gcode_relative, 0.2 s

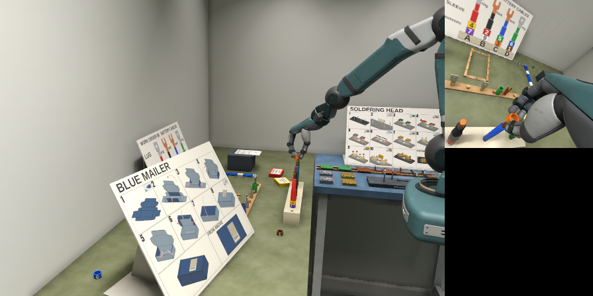R 494 -95 997, 4 10 -99, 92 -39 0, 10, tips 15 34 124, 24 59 125, 6 59 125. Base. Camera 216 1156 1339, 40 -88 -25, -91 -41 0

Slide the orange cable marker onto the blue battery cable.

G91 G1 X-0.4 Y0.9 Z-6.5 A0.0 B0.0 C0.0 S0.0
